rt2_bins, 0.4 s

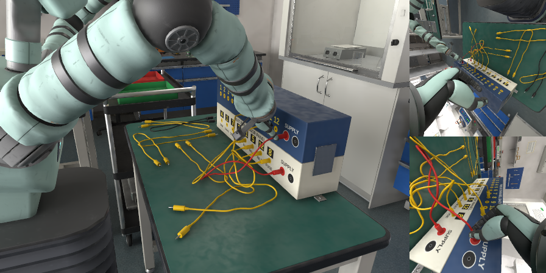R 618 -132 161, 62 -5 -78, 14 99 5, 0, tips 12 32 105, 14 45 106, 5 38 53. L 463 349 402, 64 28 -71, 0 93 37, 8, tips 12 -25 104, 13 -54 105, 6 -37 63. Base. Camera 218 -733 458, 31 87 -39, 94 -34 -1

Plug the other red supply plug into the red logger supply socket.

0 128 128 128 128 128 128 227 127 112 130 126 144 131 128 127 134 128 128 128 128 128 128 229 128 128 128 128 128 128 128 128 128 128 128 128
